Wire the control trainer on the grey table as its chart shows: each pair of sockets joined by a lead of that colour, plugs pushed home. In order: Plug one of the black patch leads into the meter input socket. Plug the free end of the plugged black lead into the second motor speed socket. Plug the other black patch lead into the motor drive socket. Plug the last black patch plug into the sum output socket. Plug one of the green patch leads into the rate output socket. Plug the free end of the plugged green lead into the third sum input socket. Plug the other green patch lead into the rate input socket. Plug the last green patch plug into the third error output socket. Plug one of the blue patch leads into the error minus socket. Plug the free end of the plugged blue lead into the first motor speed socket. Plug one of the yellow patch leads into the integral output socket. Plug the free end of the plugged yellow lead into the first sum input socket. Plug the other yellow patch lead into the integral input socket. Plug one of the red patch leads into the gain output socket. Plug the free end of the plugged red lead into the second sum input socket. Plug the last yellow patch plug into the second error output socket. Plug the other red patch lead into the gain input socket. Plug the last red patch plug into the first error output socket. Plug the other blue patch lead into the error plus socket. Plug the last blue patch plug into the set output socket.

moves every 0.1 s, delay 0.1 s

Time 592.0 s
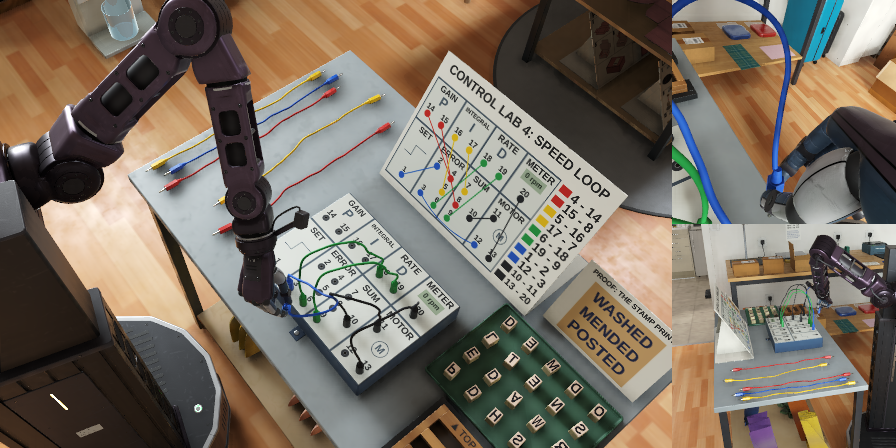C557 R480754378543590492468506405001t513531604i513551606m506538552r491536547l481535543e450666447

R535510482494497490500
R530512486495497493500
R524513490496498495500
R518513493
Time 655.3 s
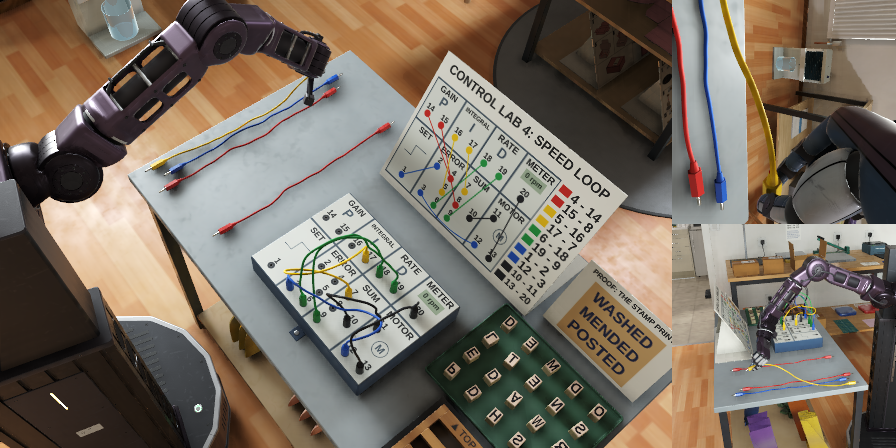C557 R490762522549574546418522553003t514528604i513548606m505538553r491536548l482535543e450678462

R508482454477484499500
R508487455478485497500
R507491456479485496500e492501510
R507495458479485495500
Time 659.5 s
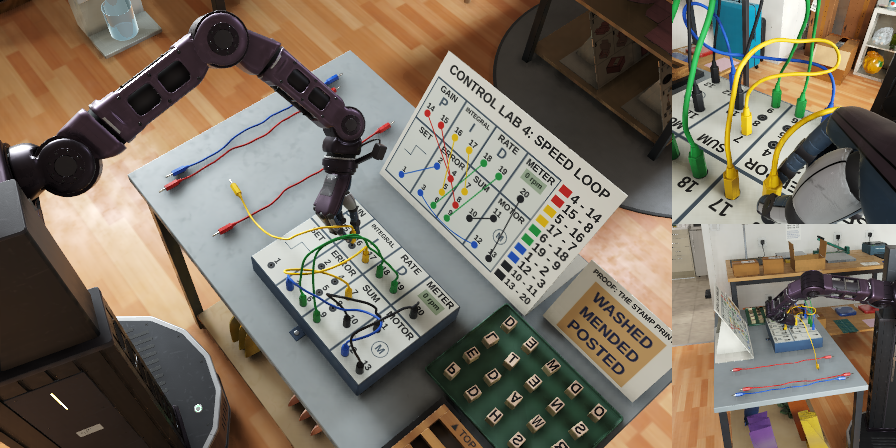C557 R506766421540583461432497426003t514527605i513548606m505538555r491535549l482535545e451693469

R499504500e503503497
R499503501
R499503500i501492497m500499501
Rt499509497i502490496
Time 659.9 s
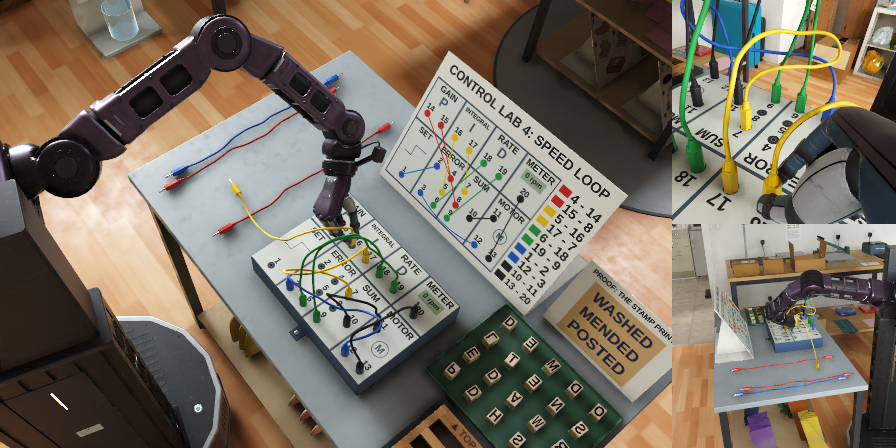C557 R506768421540583461432498426003t514527605i513548606m505538555r491535549l482535545e452693468

R499499500t499511496i502489496m500500499r500501499l500500499
Rr500501498
Rm500501498
Rl500500499
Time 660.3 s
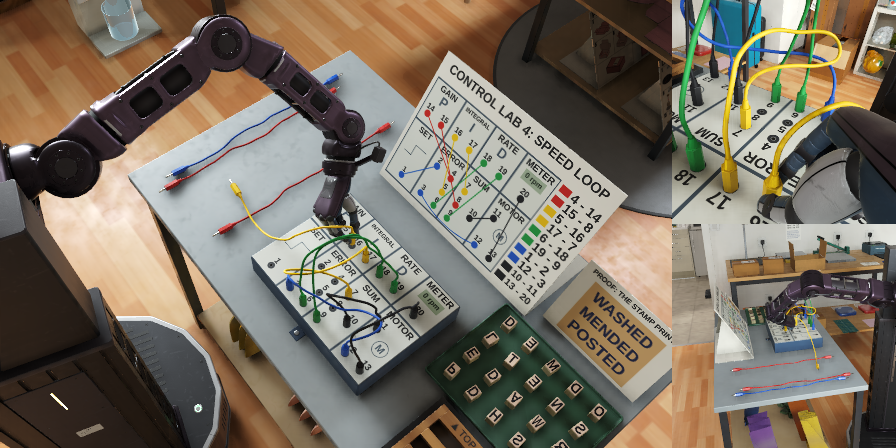C557 R506768421540583461432498426003t514527604i514548606m505537554r492536548l482535544e452693468

hold
hold
R500500500501500501500
R500501499503500503500t501516494i503483493
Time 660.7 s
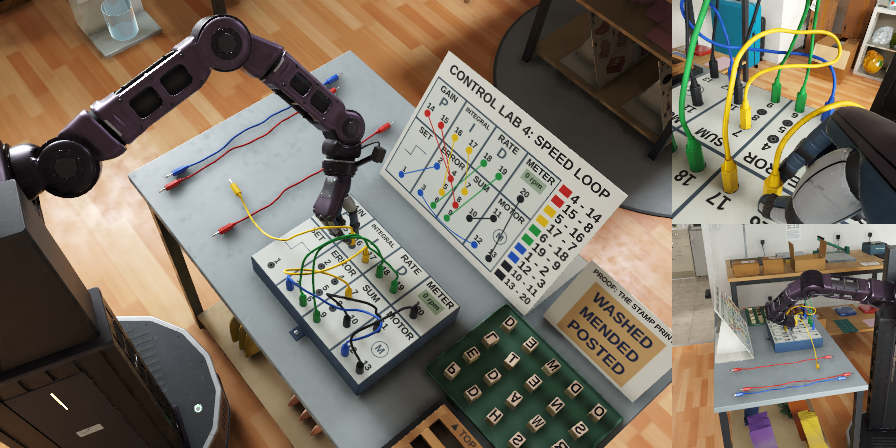C557 R506768421540583461432498426003t514528604i514548606m505538553r492536547l482535543e452693468

R500502499504500504500t501519493i504480491
R500503500504500504500t501519493
R501505501503500503500t501523490i505477488
R501508502t502527488i506473486
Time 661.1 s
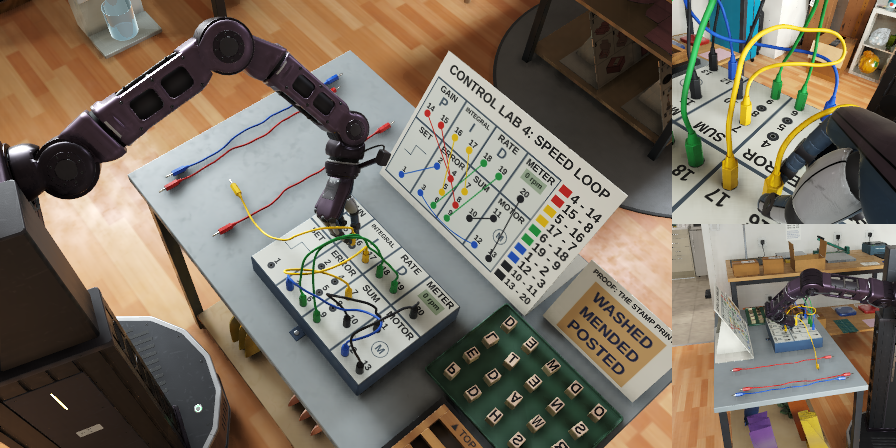C557 R506768421535587465432498426002t514528604i513547605m505538553r492536547l482535543e453692466

R501510502t503531485i507470483
R501511503t503533482i507467479
R502513503t504536479i509464475
R502512503t504536478i509462472
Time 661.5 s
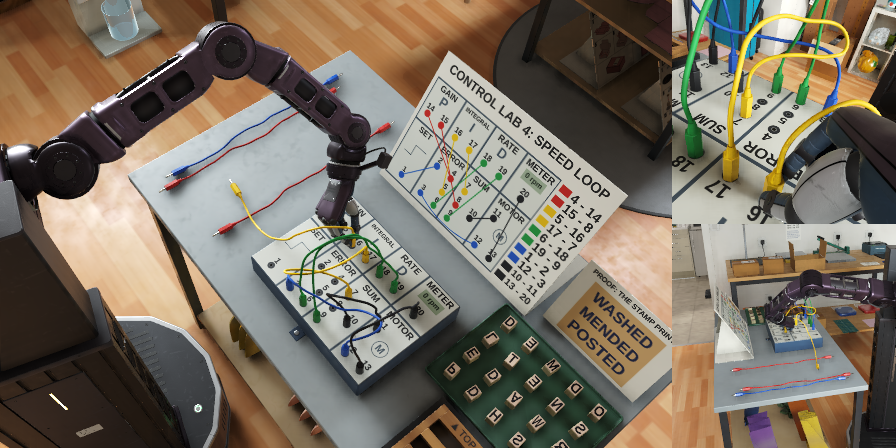C557 R507771421535587465432498426000t514530604i514548606m505538553r492536547l482535543e454694465

R502509503m500500499
R501507502t503533480
hold
Rt502531482
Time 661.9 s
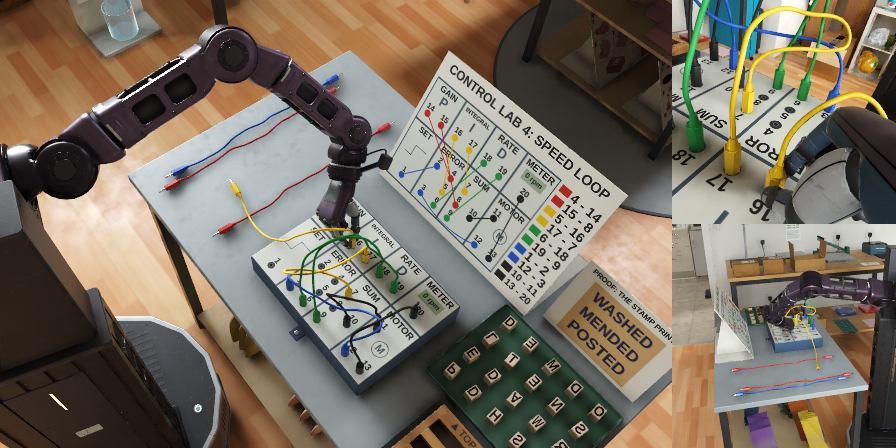C557 R507772422535587465432497426000t515533603i513550606m506538552r492536547l482535543e455695464

hold
R500504501t501517493i504476490
R499501499t500500499i500499500
R499499498t500498500i500502500
Rt500497500i500504500
R498499499t500493501i500507499m500500502r500500501l500500501
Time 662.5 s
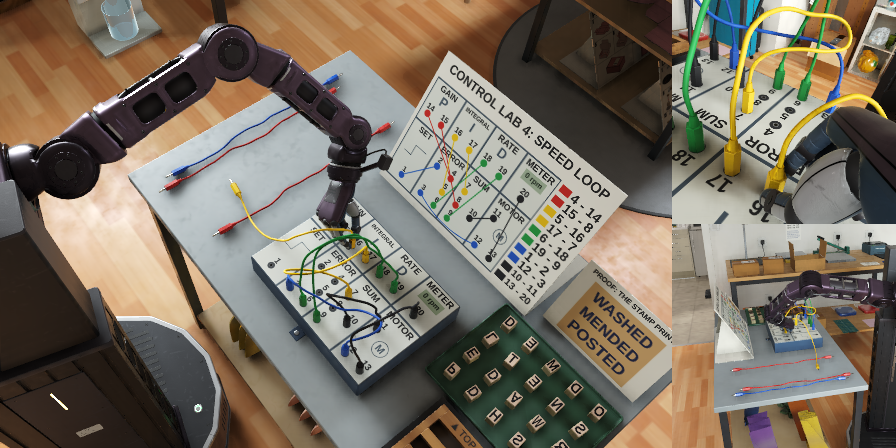C557 R507772422535587466432498426002t515530603i513552606m506538552r492536547l482535543e455695465

Rt499491501i499506499m500497504r500499504l500499503
Rt498494501i499503499m500499505r500499503l500499502
R499498500m500500505r500498503l501499504
R497491502503500499500i500499500m500500505r500499503
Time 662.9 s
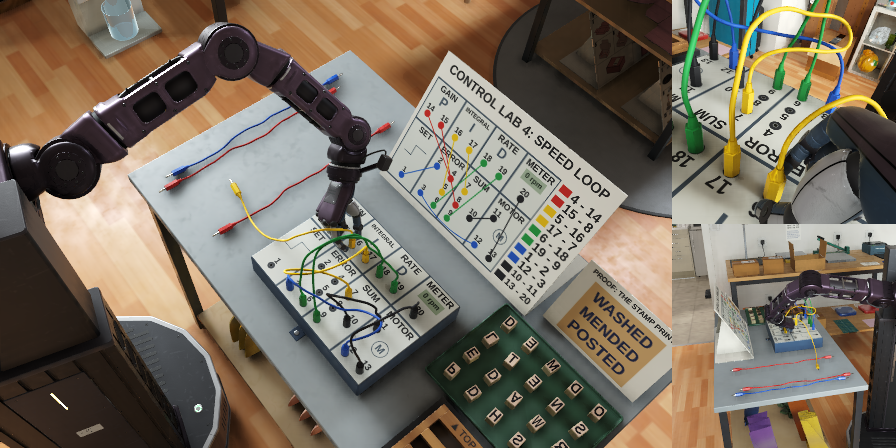C557 R507772421535587466432498426012t514522604i513558605m506536556r492535550l481534545e455694465

R493482506506501497500m500500504r500499503l501499503
R489472513514504495500
R487465522520507493500m500500502r500500502l500500502
R488468533525512493500m500500501
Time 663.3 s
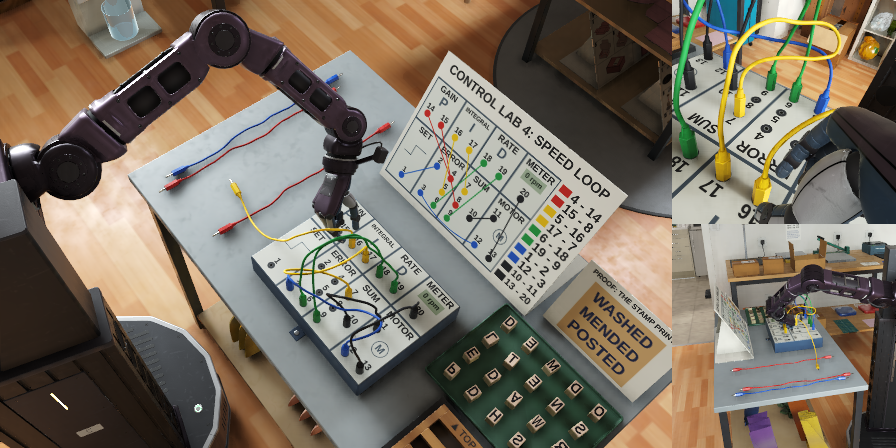C557 R505765424538589474431508428013t513522604i513558605m506536561r492534554l482533549e451686466

R490476542527516494500
R493485549527519496500
R495492552525520499500
R496496552523520502500
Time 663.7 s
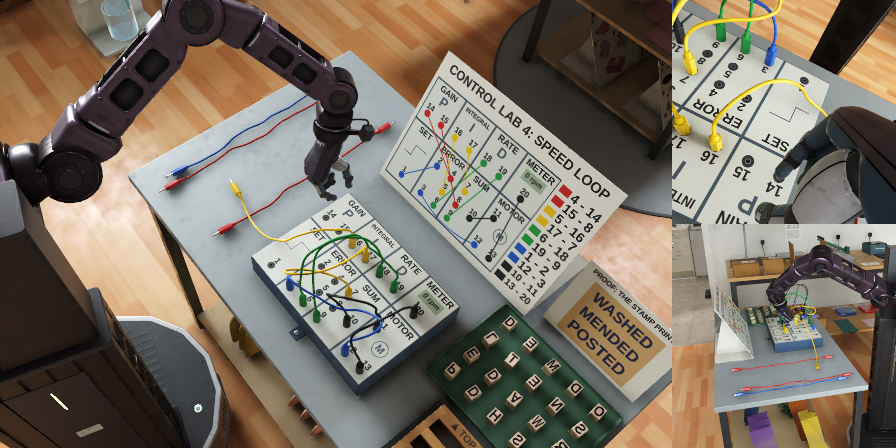C557 R501755441544590498421538452013t513522604i513557605m506536562r492534555l482533550e445670460

R496498551521521504500e507501492
R495498549521521506500e509504493
R494499548522520508500e511505490
R494499548523520509500
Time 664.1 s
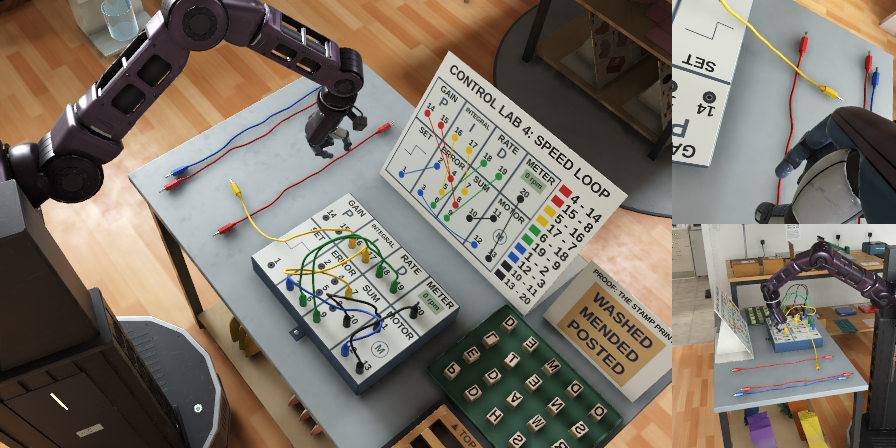C557 R501754463542590513410544491013t513522604i513557605m506536562r492534555l482533550e447669456

R494500549524520509500
R492501551525520507500
R491504554526521504500
R490507558526522502500e509505490
